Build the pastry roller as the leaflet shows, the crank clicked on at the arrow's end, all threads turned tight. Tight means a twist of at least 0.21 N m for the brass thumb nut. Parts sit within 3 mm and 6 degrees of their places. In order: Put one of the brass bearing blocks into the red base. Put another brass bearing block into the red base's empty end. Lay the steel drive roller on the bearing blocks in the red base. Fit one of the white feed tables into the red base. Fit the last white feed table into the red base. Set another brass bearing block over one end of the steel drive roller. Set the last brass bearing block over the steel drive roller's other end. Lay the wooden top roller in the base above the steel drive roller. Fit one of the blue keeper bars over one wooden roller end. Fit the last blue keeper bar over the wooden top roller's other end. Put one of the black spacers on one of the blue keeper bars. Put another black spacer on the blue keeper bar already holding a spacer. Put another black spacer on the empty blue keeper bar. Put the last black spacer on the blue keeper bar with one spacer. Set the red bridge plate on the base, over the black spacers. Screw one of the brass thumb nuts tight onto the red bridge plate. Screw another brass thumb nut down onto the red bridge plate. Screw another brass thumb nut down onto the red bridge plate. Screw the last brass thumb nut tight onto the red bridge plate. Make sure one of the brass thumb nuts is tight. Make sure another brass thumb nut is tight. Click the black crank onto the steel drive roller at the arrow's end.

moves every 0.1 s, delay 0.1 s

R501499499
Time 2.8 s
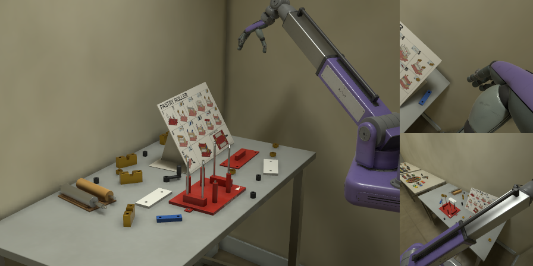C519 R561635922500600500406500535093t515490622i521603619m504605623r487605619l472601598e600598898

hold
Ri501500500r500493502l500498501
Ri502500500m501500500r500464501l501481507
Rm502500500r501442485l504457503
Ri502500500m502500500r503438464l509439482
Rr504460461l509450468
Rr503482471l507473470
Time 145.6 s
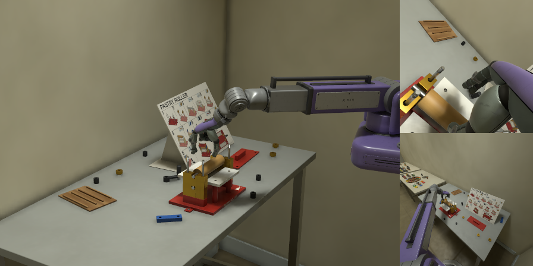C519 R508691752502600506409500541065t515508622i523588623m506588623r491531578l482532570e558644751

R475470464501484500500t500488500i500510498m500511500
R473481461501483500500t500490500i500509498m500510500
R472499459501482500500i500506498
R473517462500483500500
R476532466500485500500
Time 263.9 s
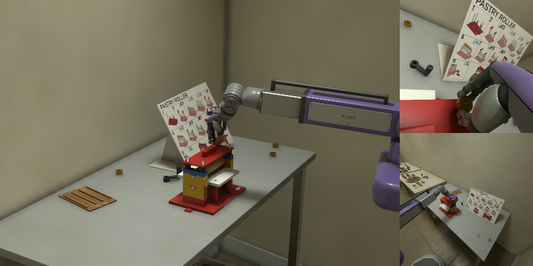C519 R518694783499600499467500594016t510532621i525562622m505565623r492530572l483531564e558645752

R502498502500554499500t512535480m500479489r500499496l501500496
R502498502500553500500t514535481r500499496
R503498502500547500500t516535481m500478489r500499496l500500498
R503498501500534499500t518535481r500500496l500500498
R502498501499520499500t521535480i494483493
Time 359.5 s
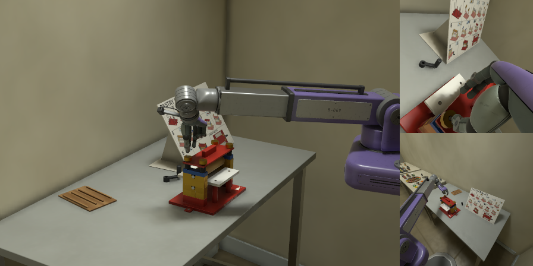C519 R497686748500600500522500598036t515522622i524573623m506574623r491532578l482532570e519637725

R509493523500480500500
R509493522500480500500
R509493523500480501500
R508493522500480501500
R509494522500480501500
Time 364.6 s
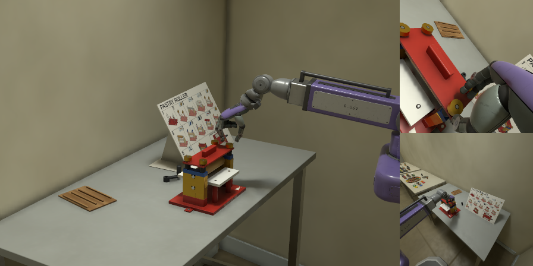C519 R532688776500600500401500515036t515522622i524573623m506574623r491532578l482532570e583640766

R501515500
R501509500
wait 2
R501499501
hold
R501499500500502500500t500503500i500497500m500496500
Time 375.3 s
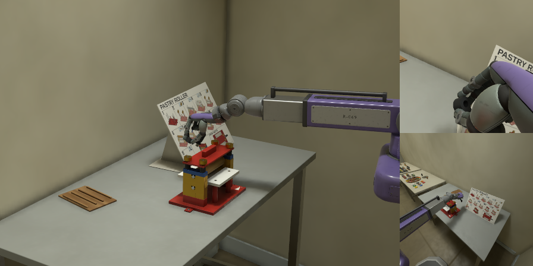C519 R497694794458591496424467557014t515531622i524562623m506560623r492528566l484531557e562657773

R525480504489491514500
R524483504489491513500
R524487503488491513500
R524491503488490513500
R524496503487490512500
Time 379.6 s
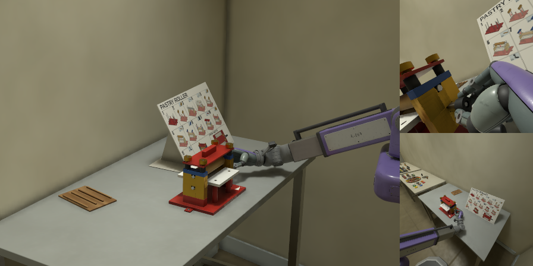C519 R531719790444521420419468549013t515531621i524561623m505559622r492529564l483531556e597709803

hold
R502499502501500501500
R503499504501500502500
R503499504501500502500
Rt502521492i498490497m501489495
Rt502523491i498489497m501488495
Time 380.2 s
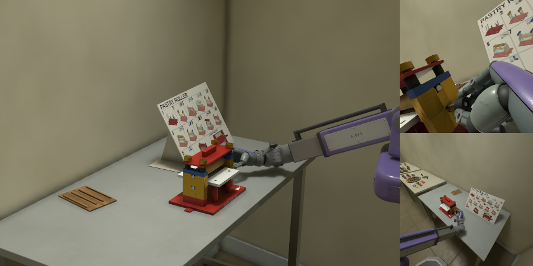C519 R531719791443521420419466548013t515531621i524561623m505559622r492529564l483531556e598710804

Rt502526489i498486496m500486494
Rt502529487i497485495m499484492
R501499501i497485495
R499499498m501485492
R499500498t501515495i499492498m502493497r500500499
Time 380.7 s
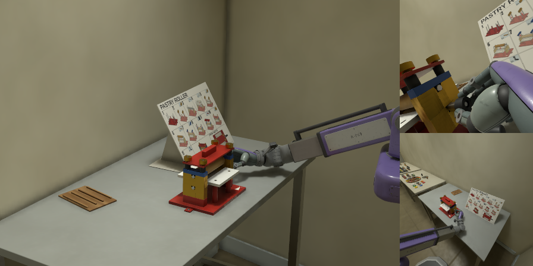C519 R531719791443521420419466548013t515532621i523561623m503558622r492529564l483531556e598710803

R499500498t501500500i501500500m501500500r500500499l499500500
Rt500499500m499500500r499500500l499500500
Ri500501500m499501500r499500500l501500500
Rt500500499r500500501l501500500
Rt500499500i499501500m500501500r501500500
Rt500496500i500505500m500506500l500500501
Rt500493500i499509500m501512500r500500503l500499505
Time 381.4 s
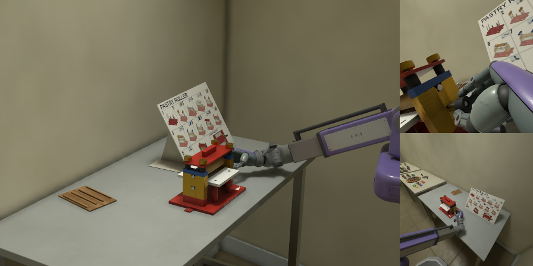C519 R531720790443521420419466548018t515529621i524563623m504561623r492529565l483531556e597710803

Rt500492500i500511500m501512500r499501509l499500510
Rt500495500i500506500m502508500l500500507
Rt500499500m501503500r499501506l500500506
Rm501500500r499501503l500502506
R503494505r499501503
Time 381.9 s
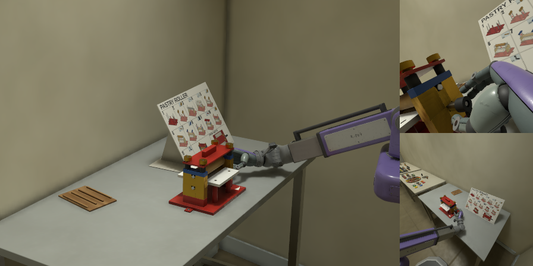C519 R531720790443521420419466548037t515521622i524574623m506574623r492530574l483531565e597710803

R507486512r500501503
R511482521r500501502
R513483527l500500502
R514484532
R514486535
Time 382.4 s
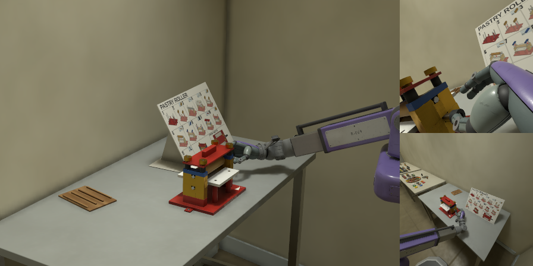C519 R535714797443521420419466548036t515522621i524574623m506573623r491531578l482532569e600705809

R514487536
R513487536
R511490528
R506495515
hold
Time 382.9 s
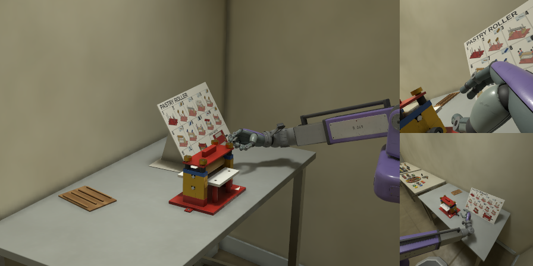C519 R541707815443521420419466548036t515522621i524574623m506573623r491532578l482532570e605700824

hold
hold
hold
hold
hold
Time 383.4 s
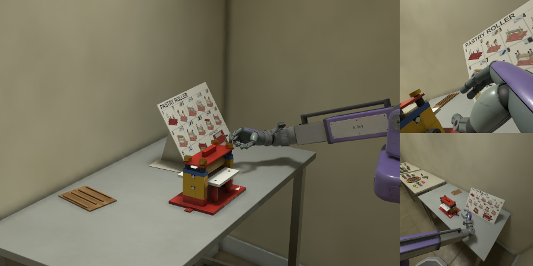C519 R542707816443521420419466548036t515522621i524574623m506573623r491532578l482532570e606700825

hold
hold
hold
hold
hold
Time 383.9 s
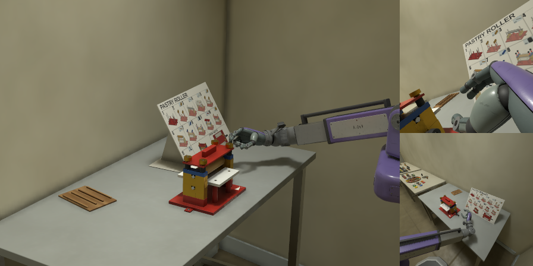C519 R542707816443521420419466548036t515522621i524574623m506573623r491532578l482532570e606700825

done
